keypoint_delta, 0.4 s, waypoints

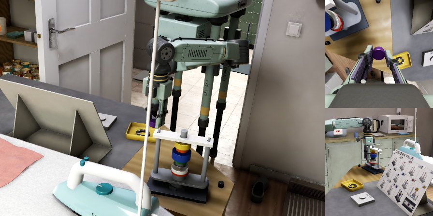R 22 594 1150, 0 100 1, -85 -1 53, 31. Camera 760, 3 43 90, 100 -8 0

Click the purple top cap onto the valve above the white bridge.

R552435412498499511506500484
